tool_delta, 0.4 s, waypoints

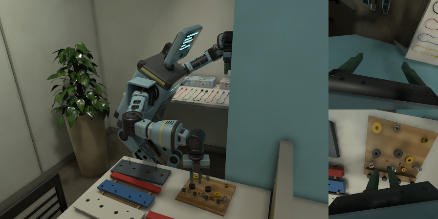R 106 716 898, 0 100 1, 100 0 -7, 24. L 393 401 1587, 0 100 0, 41 0 91, 110. Base. Camera 1547, -2 38 92, 100 5 0

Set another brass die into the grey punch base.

R458567505499500513500 L500500500 B500500500
